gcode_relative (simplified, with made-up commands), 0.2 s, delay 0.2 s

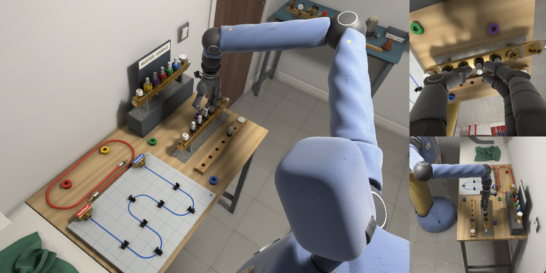R 770 -438 173, 0 0 -100, -5 -100 0, 22, tips 0 -23 177, 15 22 178, -15 22 178. Camera 85 301 1118, 45 -49 -75, -67 -74 9

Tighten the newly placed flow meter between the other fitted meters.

G91 G1 X-0.8 Y-0.9 Z-1.8 A0.0 B0.0 C11.4 S22.1
